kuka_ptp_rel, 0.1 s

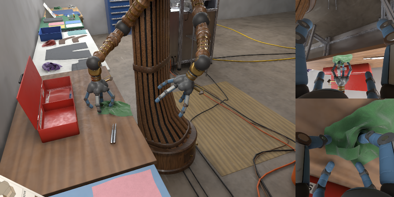R joints 11 -46 67 99 42 -80 -21, -178 -617 868, 0 0 -100, 54 -84 -1, 97, tips 0 -57 179, 59 0 179, 0 59 178, -57 0 179. L joints -54 48 -37 34 63 -77 -139, 244 -494 944, -53 -20 -82, 79 -46 -40, 195, tips 0 109 179, 110 0 179, 0 -110 179, -110 0 179. Torso joints 602. Base. Camera 654 -1505 1599, -42 75 -51, 88 47 -3

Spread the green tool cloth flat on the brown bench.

R: PTP_REL {A1 -0.01, A2 -0.05, A3 0.01, A4 -0.01, A5 0.15, A6 0.13, A7 -0.28}
R: GRIP(109.8)
R: SET_thumb({thumb_x 0.0, thumb_y -1.4, thumb_z 0.0})
R: SET_index({index_x 2.0, index_y -0.1, index_z -0.4})
R: SET_middle({middle_x 0.0, middle_y 2.0, middle_z 0.0})
R: SET_ring({ring_x -1.7, ring_y 0.0, ring_z 0.0})
